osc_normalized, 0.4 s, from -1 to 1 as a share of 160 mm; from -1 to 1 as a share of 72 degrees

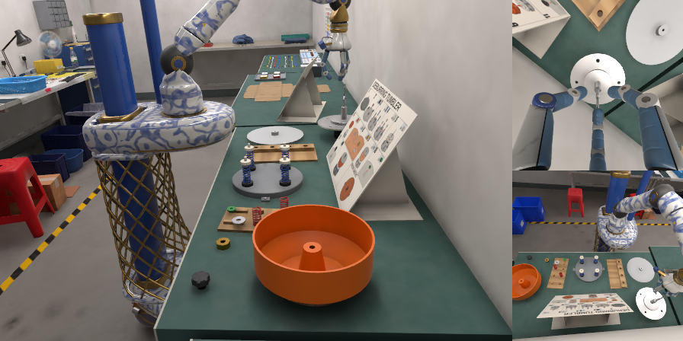R 601 142 247, -1 -1 -100, -27 96 -1, 37, tips 0 -26 146, 23 13 147, -23 14 146. Base. Camera 427 -1273 506, -9 91 -40, 100 7 -6

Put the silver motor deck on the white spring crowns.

[0.162, 0.175, -0.055, 0.004, -0.001, -0.005, 0.48, 0.000, 0.000, 0.000, 0.000, 0.000, 0.000, 0.000, 0.000, 0.000, 0.000, 0.000, 0.000]
